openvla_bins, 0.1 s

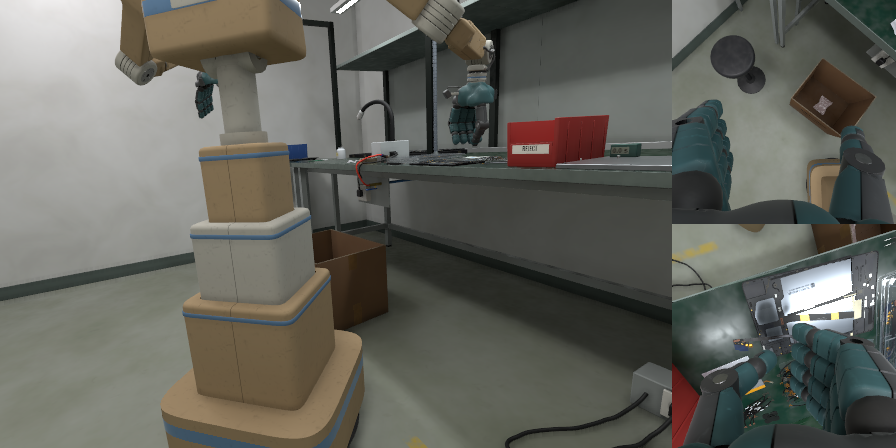R 472 -303 1235, 3 94 35, -18 -34 92, 19, tips 0 -24 181, 43 21 184, 14 21 184, -14 21 184, -43 21 184. L -522 -534 1621, 20 77 60, 95 0 -31, 156, tips 0 97 180, 43 -93 183, 14 -93 183, -14 -93 183, -43 -93 183. Camera 858, -7 -97 -22

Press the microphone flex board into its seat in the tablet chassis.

130 136 130 128 117 125 33 128 128 128 128 128 128 128 128 128 128 128 128 128 128 128 128 128 128 128 128 128 255 128 128 128 128 128 128 128 128 128 128 128 128 128 128 128
